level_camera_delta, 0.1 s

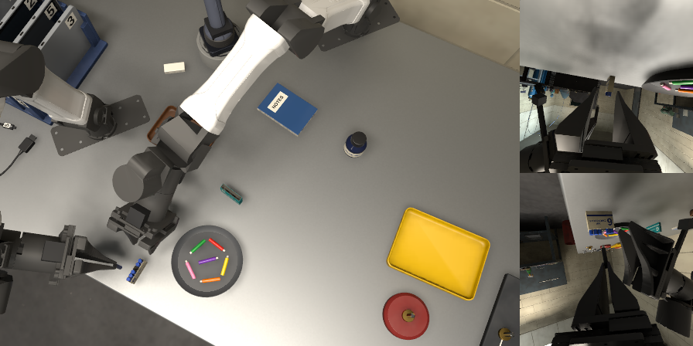R -254 836 94, 88 46 -7, 8 2 100, 6. L -209 895 139, -40 59 -70, 87 0 -49, 34. Camera 934, 0 95 30, 100 -1 0

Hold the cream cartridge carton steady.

R500500500500500500498 L500500500500500500500
